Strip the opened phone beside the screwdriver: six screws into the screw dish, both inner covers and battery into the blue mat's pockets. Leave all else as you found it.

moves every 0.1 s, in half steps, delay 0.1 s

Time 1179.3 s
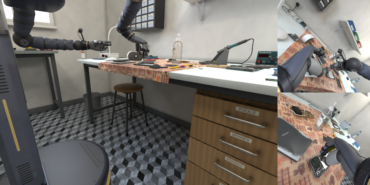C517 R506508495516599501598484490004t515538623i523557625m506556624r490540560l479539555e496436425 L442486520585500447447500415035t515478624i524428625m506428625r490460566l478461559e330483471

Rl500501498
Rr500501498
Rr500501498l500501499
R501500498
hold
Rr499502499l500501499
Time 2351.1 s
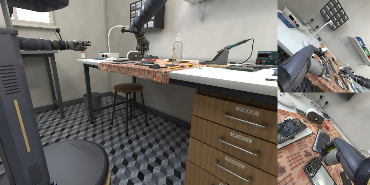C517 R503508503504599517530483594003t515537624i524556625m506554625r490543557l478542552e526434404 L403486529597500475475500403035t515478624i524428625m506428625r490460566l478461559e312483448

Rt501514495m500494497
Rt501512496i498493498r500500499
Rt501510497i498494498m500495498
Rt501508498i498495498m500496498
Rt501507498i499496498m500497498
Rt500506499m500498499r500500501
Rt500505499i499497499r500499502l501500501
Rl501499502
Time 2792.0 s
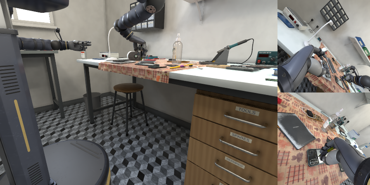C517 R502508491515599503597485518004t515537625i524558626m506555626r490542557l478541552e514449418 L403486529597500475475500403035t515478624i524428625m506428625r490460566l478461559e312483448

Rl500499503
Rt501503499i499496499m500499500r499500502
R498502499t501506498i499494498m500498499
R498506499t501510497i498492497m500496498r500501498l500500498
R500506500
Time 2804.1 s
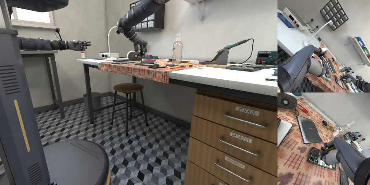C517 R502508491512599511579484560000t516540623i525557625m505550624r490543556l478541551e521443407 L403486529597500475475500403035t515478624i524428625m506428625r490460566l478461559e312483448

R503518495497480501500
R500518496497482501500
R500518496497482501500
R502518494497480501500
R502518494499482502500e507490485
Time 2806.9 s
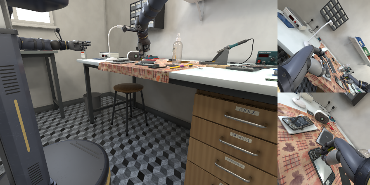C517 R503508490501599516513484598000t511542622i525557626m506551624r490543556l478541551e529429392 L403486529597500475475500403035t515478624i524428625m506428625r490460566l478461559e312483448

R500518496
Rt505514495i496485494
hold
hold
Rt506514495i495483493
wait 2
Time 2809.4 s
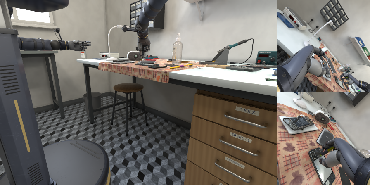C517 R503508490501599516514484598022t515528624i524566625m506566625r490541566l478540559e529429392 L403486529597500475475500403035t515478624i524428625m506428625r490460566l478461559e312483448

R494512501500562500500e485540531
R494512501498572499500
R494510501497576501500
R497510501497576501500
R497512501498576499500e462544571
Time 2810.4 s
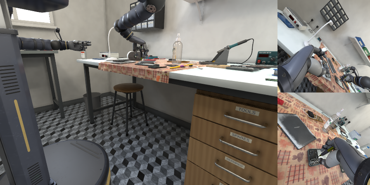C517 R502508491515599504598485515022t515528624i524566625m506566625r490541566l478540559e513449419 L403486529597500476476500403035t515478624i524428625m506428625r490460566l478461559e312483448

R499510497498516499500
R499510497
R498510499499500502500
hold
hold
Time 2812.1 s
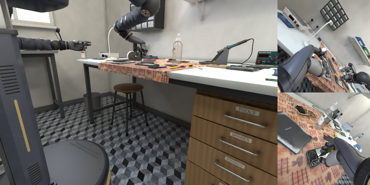C517 R502508492515599501599485498012t515533624i524560626m506559625r490541566l478540559e510452423 L403486529597500475475500403035t515478624i524428625m506428625r490460566l478461559e312483448

Rt500504501i500500499m500494500
Rt500504500m500500499
Rt500504500i499501499
Rt500503499i499497500m500496499
Rt501510497i499493499m499491498r500500498l500500498
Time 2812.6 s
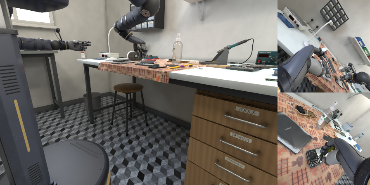C517 R502508492515599501599485498007t515536625i524560625m506558625r490541566l478540559e510452423 L403486529597500475475500403035t515478624i524428625m506428625r490460566l478461559e312483448

Rt502516494i498489497m499488496r500500497
R501512498t502518493i498489496m499489495l501500497
R501514498t502518493i498489496r500500497
R499518497m500494497r500500497l501501498
R499518497499496502500l501500498
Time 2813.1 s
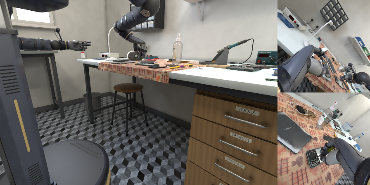C517 R502508491515599501599485498001t515538624i524557626m506551625r490541562l479540556e510452423 L403486529597500475475500403035t515478624i524428625m506428625r490460566l478461559e312483448

R501518498499492502500t501518493r500500497l500500498
R501518498499488502500
R501518498497486501500i497489496r500501497l500500498e509494489
R502518497497482501500e513492487
R500518496499478502500m500496498r500501498l500501498e515494481
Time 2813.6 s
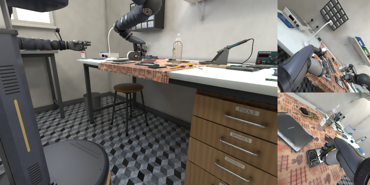C517 R502508491516599503598484508001t515538624i524558626m506551624r490541558l479540553e511451421 L403486529597500475475500403035t515478624i524428625m506428625r490460566l478461559e312483448

R500518496499476502500
R502518497499474502500i498488495r499501498
R500518496497470501500
R500518496497468501500r499501499l500501499
R502518497499470502500
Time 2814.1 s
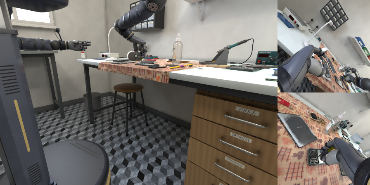C517 R502508491515599507594484531001t516538624i524558625m506551625r490542556l478541552e516448416 L403486529597500475475500403035t515478624i524428625m506428625r490460566l478461559e312483448

R500518496498470503500
R500518496496468502500
R500518496497468501500e516484475
R500518496499470502500
R500518496499470502500
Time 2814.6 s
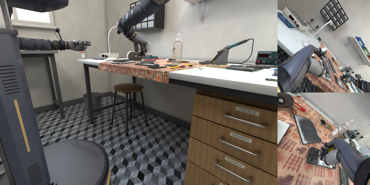C517 R503508491513599510581484556001t516538624i524558625m506551625r490542556l478542551e521444408 L403486529597500475475500403035t515478624i524428625m506428625r490460566l478461559e312483448

R499518494497468501500
R500518496496468502500
R500518496498470503500t499517493i497487495m500497498r500501500
R500518496499470502500
R500518496497468501500
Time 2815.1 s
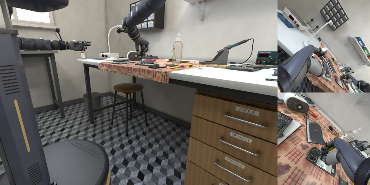C517 R503508490509599514562484577001t515539624i524558625m506551625r490543556l478542551e525440401 L403486529597500475475500403035t515478624i524428625m506428625r490460566l478461559e312483448

R500518496496468502500e509482482
R500518496498470503500e508482484
R500518496499470502500
R500518496497470501500
R500518496496472502500
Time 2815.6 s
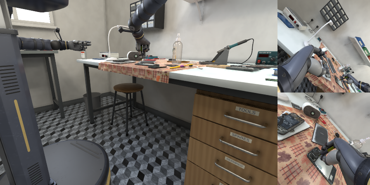C517 R503508490506599516537483591001t515539624i524558625m506552624r490543556l478542551e527434395 L403486529597500475475500403035t515478624i524428625m506428625r490460566l478461559e312483448

R499518497496476502500
R500518496496478502500
R500518496499480502500m500497499
R500518496499484502500
R499518497496486502500
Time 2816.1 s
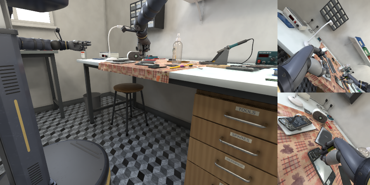C517 R503508490502599517518483597001t515539624i524558625m506552625r490543556l478542551e529431392 L403486529597500475475500403035t515478624i524428625m506428625r490460566l478461559e312483448

R499518497496490502500
hold
R498518496497498501500
hold
hold
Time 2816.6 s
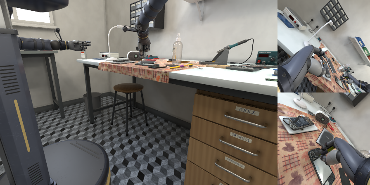C517 R503508490501599516512484598001t515539624i524558625m506552625r490543556l478542551e529429392 L403486529597500475475500403035t515478624i524428625m506428625r490460566l478461559e312483448

Rt500508498i499493498m500498500
Rt500501500i500499500m500499500
Rt500499500i500502500m500502500
Rt500498500i499503500m500503500
Rt500496500i499504500m500505500
Rt500492499i500507499m500513500r500499502l500499501
Rt500492500i500507499m500515500r500500504l500500503
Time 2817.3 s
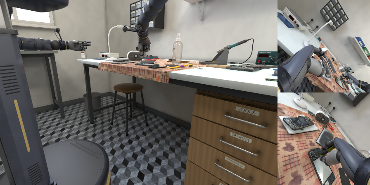C517 R503508490501599516512484598008t514535624i524562626m506555625r490543556l478542551e529429392 L403486529597500475475500403035t515478624i524428625m506428625r490460566l478461559e312483448

Ri500503500m500514500r500499504l500499504
Rt501497501m500504501r500497504l501497504
Rm500499500r500497504l501498505
Ri500499500m500496500r500499504
R502516497r500501503
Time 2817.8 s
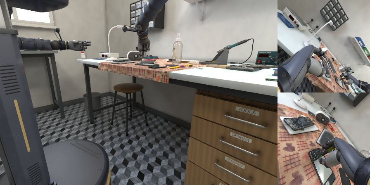C517 R503508490501599516512484598024t515528625i524566626m506568625r490540563l478539557e529429393 L403486529597500475475500403035t515478624i524428625m506428625r490460566l478461559e312483448

Rr500500502l501500502
R501514498r500500502
R501512498497510501500
R501510498497526501500
R498510499499546502500e491530513
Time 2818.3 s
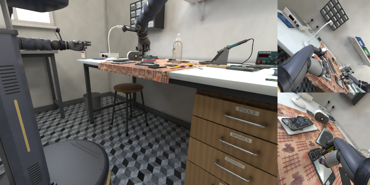C517 R503508490502599515517484597023t515528625i524566626m506566625r490540566l479539560e529430393 L403486529597500475475500403035t515478624i524428625m506428625r490460566l478461559e312483448

R496510500500562500500e485540531
R496510500498572499500e478548545
R494510501497576501500e474544559
R496512502497576501500
R497512501498576499500
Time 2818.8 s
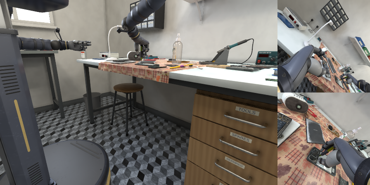C517 R503508491509599512571485569023t515528625i524566626m506566625r490540566l479539560e525439401 L403486529597500475475500403035t515478624i524428625m506428625r490460566l478461559e312483448

R497510501498576499500
R496510502497576501500e452538571
R496510502497568501500e454530563
R498510503498554499500e460524548
R499510502498536499500
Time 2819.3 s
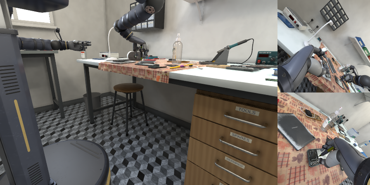C517 R502508492515599504598485510023t515528625i524566626m506566625r490540566l479539560e514449419 L403486529597500476476500403035t515478624i524428625m506428625r490460566l478461559e312483448

R498510499497516501500
R499510497499504502500
hold
hold
hold
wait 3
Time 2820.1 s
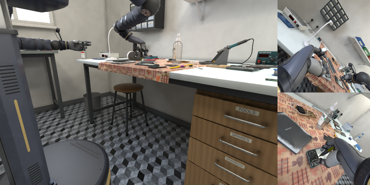C517 R502508492515599502599485499023t515528625i524566626m506566625r490540566l479539560e510451423 L403486529597500475475500403035t515478624i524428625m506428625r490460566l478461559e312483448

Rt500506500i500494500m500496501
hold
Rt500506500i500494500m500495500
Rt500505500i500494500m500494500
Rt500505500i500494500m500494500
Rt500505500i499493500m500494500
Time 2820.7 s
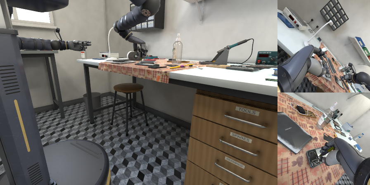C517 R502508492515599502599485499008t515535625i524559626m506559626r490540566l479539560e510451423 L403486529597500475475500403035t515478624i524428625m506428625r490460566l478461559e312483448

Rt500502499i499499499m500494499
Rt500506498i499495498m500497498
Rt501513496i498492497m500495497r500500498l500500498
Rt502519493i498488496m499492495r500500497
R499512497t502519493i497489496l501500497
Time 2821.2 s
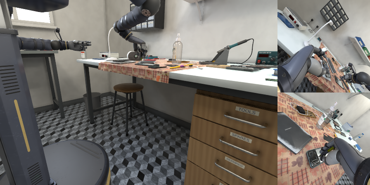C517 R502508492515599502599485499004t515537625i524557626m506556626r490540565l479539559e510451423 L403486529597500475475500403035t515478624i524428625m506428625r490460566l478461559e312483448

R499516497t502519493i497488496m499491496r500500497
R500518496r500500497l501501497
R500518496497494501500i497488495m500493497
R502518497497490501500i497487495m500496498r500500497l500500498
R502518497497486501500l500500498
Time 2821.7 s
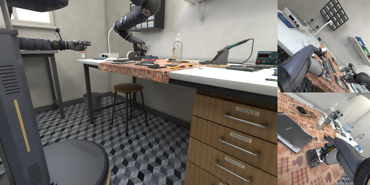C517 R502508492516599502599484501001t515538624i524557626m505552624r490540561l479540555e510451422 L403486529597500475475500403035t515478624i524428625m506428625r490460566l478461559e312483448

R500518496499484502500t502519492r500501497l500500498
R502518494499480502500
R502518494497478501500r500501498l500501498
R503518495497476501500
R503518495496472502500
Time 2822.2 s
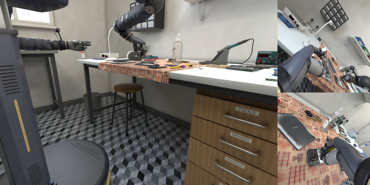C517 R502508491515599505597484518001t515539624i525557626m505552624r490541557l479540552e513450418 L403486529597500475475500403035t515478624i524428625m506428625r490460566l478461559e312483448

R503518495496470502500t501518493r500501499l500501499e521486475
R502518494497470501500e520484477
R502518494497470501500
R502518494497468501500
R502518494499468502500
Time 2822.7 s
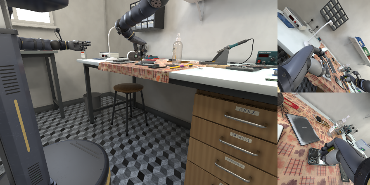C517 R502508491514599509588484544001t515539624i525557626m505553624r490542556l478541551e519445412 L403486529597500475475500403035t515478624i524428625m506428625r490460566l478461559e312483448

R502518494499470502500i496486494m501497499r499501500
R502518497497470501500
R502518497496468502500
R500518496496468502500
R500518496497470501500e512484477
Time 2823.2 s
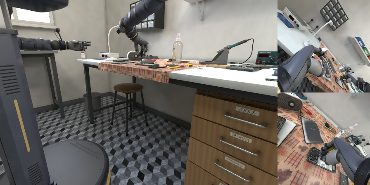C517 R503508491511599512572484568001t515539624i525557626m506553624r490543556l478542551e523442404 L403486529597500475475500403035t515478624i524428625m506428625r490460566l478461559e312483448

R500518496497470501500
R500518496499470502500
R500518496498470503500
R500518496496468502500
R500518496497468501500
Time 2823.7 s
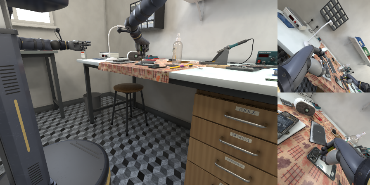C517 R503508491507599515550484585001t515539624i525557626m506553625r490543556l478542551e526437398 L403486529597500475475500403035t515478624i524428625m506428625r490460566l478461559e312483448

R500518496499470502500
R500518496498472503500
R502518497496474502500
R502518497497476501500e504484498
R500518496497480501500
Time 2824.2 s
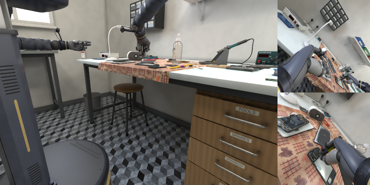C517 R503508490504599516526484595001t515539624i525557626m506553625r490543556l478541551e528433393 L403486529597500475475500403035t515478624i524428625m506428625r490460566l478461559e312483448

R500518496499482502500
R500518496498486503500
R500518496496488502500
R499518497497492501500
hold
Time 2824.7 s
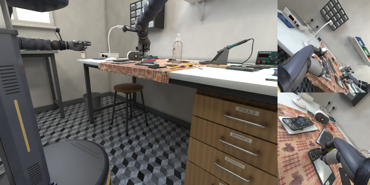C517 R503508490501599516512484598001t515539624i525557626m506553625r490543556l478542551e529429393 L403486529597500475475500403035t515478624i524428625m506428625r490460566l478461559e312483448

Ri496485494m500498499
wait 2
Rt501509497i498492497m500499499
Rt501500500i501500500m500499500
Rt500498500i500501500m500501500
Rt500497500i500503500m500503500
Rt500497500i499504500m500505500
